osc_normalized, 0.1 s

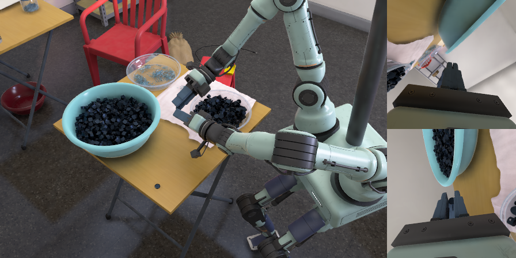R 344 -309 145, 83 28 -48, -42 -23 -88, 17. L 355 -273 131, 45 -88 -14, 55 15 82, 1. Camera 588 573 975, -22 -65 -72, -95 32 0

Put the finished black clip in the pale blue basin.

[0.000, 0.000, 0.000, 0.000, 0.000, 0.000, 1.00, -0.001, 0.000, -0.003, 0.000, 0.000, 0.000, 0.48]
